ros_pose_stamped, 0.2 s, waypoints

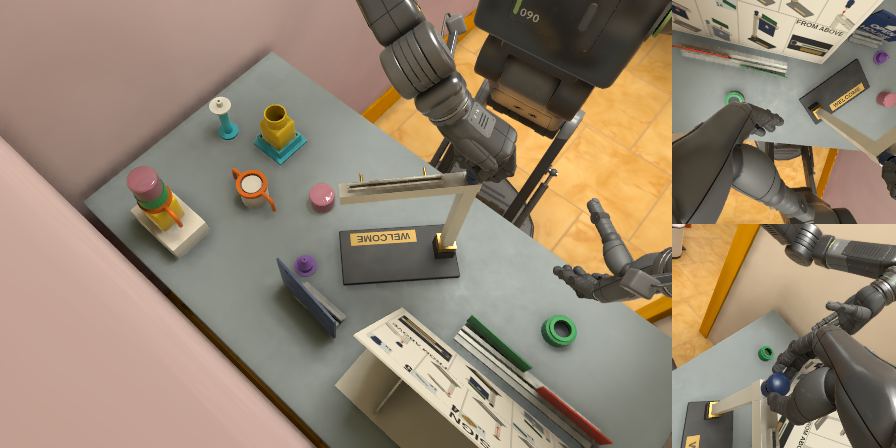R 401 41 1172, -3 7 -100, -22 97 7, 21, tips 15 27 124, 24 63 126, 6 64 126, -10 42 56, -22 42 51. L 422 216 1165, -55 -70 -44, -45 -20 87, 96, tips 15 12 123, 21 -106 124, 4 -106 125, -13 -107 122, -28 -104 102. Base. Camera 852 111 1826, -34 -26 -90, -59 81 0
right_pose: {position: {x: 0.4012, y: 0.0412, z: 1.1721}, orientation: {x: 0.111, y: -0.993, z: -0.036, w: 0.009}}
right_gripper: {position: 0.0212}
right_thumb: {thumb_x: 0.0151, thumb_y: 0.0270, thumb_z: 0.1243}
right_index: {index_x: 0.0240, index_y: 0.0627, index_z: 0.1258}
right_middle: {middle_x: 0.0056, middle_y: 0.0637, middle_z: 0.1259}
right_ring: {ring_x: -0.0097, ring_y: 0.0424, ring_z: 0.0560}
right_little: {little_x: -0.0218, little_y: 0.0416, little_z: 0.0512}
left_pose: {position: {x: 0.4218, y: 0.2165, z: 1.1654}, orientation: {x: 0.766, y: -0.368, z: -0.115, w: 0.514}}
left_gripper: {position: 0.0960}
left_thumb: {thumb_x: 0.0151, thumb_y: 0.0120, thumb_z: 0.1231}
left_index: {index_x: 0.0211, index_y: -0.1057, index_z: 0.1242}
left_middle: {middle_x: 0.0040, middle_y: -0.1062, middle_z: 0.1253}
left_ring: {ring_x: -0.0126, ring_y: -0.1069, ring_z: 0.1215}
left_little: {little_x: -0.0281, little_y: -0.1044, little_z: 0.1022}
base: {forward: 0.0000, left: 0.0000, turn_left: 0.000}

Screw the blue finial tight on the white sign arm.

right_pose: {position: {x: 0.3993, y: 0.0408, z: 1.1711}, orientation: {x: -0.147, y: -0.988, z: -0.036, w: 0.017}}
right_gripper: {position: 0.0074}
right_thumb: {thumb_x: 0.0171, thumb_y: 0.0438, thumb_z: 0.1195}
right_index: {index_x: 0.0226, index_y: 0.0549, index_z: 0.1231}
right_middle: {middle_x: 0.0061, middle_y: 0.0560, middle_z: 0.1227}
right_ring: {ring_x: -0.0098, ring_y: 0.0422, ring_z: 0.0562}
right_little: {little_x: -0.0212, little_y: 0.0408, little_z: 0.0518}
left_pose: {position: {x: 0.4218, y: 0.2164, z: 1.1654}, orientation: {x: 0.765, y: -0.365, z: -0.112, w: 0.518}}
base: {forward: 0.0003, left: 0.0000, turn_left: 0.000}
